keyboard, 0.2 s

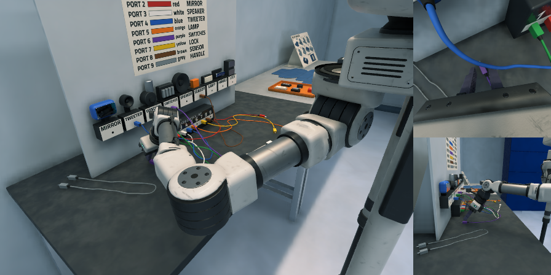R -212 456 736, -37 82 43, 76 0 65, 27. Base. Camera 497, -2 47 88, 100 4 0

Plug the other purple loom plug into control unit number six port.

> a1 f13 w1
